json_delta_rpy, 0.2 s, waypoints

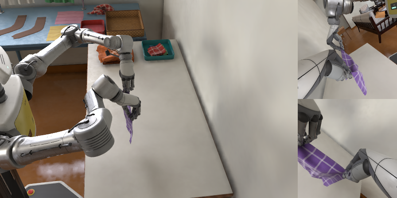R 578 34 282, 0 0 -100, 100 8 0, 0, tips 17 44 135, 18 58 136, 6 48 134, -11 51 131. L 569 218 280, 0 -10 -99, -7 99 -10, 0, tips 18 -46 135, 22 -58 137, 6 -53 135, -11 -51 131. Base. Camera 498 -952 1288, 12 73 -68, 99 -14 2

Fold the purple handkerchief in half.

{"right": {"position": {"x": -0.1, "y": -0.2, "z": 0.0}, "rotation": {"roll": -0.1, "pitch": -0.1, "yaw": 0.3}, "thumb": {"thumb_x": 2.6, "thumb_y": 25.8, "thumb_z": -11.0}, "index": {"index_x": 3.3, "index_y": -19.8, "index_z": -7.8}, "middle": {"middle_x": 0.0, "middle_y": -4.4, "middle_z": -2.0}, "ring": {"ring_x": 0.0, "ring_y": 0.5, "ring_z": 0.0}}, "left": {"position": {"x": -0.1, "y": 0.1, "z": 0.1}, "rotation": {"roll": 0.4, "pitch": -0.1, "yaw": -0.6}, "thumb": {"thumb_x": 3.1, "thumb_y": -26.5, "thumb_z": -11.0}, "index": {"index_x": -0.3, "index_y": 18.3, "index_z": -7.4}, "middle": {"middle_x": -0.4, "middle_y": 7.6, "middle_z": -4.1}}, "base": {"forward": 0.0, "left": -0.4, "turn_left": 0.0}}
